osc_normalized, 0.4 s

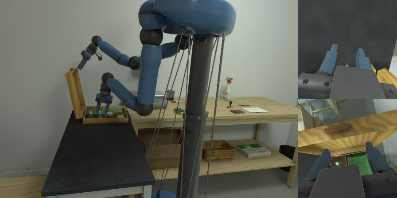R 749 58 385, 40 34 -85, 65 -76 0, 77. L 418 197 133, 10 14 -98, 88 45 15, 42. Base. Camera -426 1112 553, 47 -85 -25, -86 -50 5

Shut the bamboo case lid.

[0.136, 0.235, 0.170, 0.023, -0.034, 0.032, -0.65, 0.000, 0.000, 0.000, 0.000, 0.000, 0.000, 0.10, 0.000, 0.000, 0.000]
